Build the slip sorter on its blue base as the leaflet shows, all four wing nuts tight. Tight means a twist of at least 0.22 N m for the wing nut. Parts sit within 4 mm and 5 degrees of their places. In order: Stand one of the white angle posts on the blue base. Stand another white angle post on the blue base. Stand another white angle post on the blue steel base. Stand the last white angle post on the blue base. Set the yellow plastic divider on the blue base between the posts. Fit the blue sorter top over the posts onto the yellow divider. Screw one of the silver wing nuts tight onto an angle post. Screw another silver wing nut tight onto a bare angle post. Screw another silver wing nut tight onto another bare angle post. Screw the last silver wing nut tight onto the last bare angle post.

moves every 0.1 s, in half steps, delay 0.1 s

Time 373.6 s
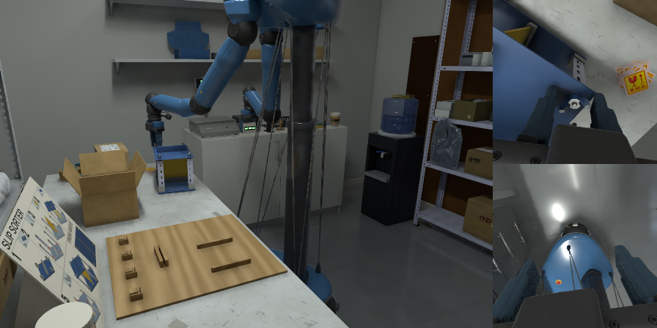C516 R507595761500600500594500535094e534558689 L389598674500600500426500567043e453538625

L502500499500382500500
L502500499500384500500
L500500500500386500500
L500500500500402500500
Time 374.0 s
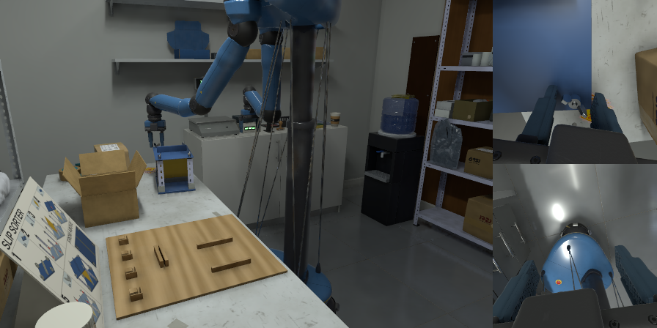C516 R507595761500600500594500535094e534558689 L389597674500600500401500484043e453538625

L500498500500424500460
L500498500500458500460
L500500500500486500460
hold
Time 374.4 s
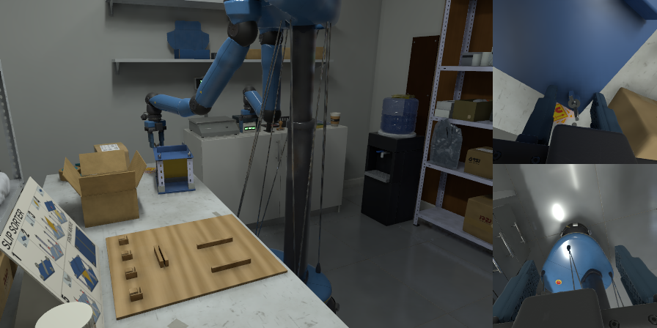C516 R507595761500600500594500535094e534558689 L389597674500600500426500433043e453538626

L500498500500500500468
hold
hold
hold
hold
